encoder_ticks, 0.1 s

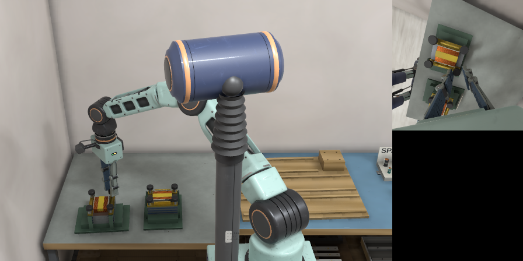R joints -30 55 29 67 -25 64 -64, 466 448 100, -1 0 -100, 84 55 -1, 29. Torso joints 347. Base. Camera -963 244 1170, 85 -4 -52, -6 -100 -1
1705,2671,2377,2811,1760,2782,1322,29,347,0,0,2048

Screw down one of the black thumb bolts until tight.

1732,2688,2436,2810,1703,2797,1040,29,347,0,0,2048
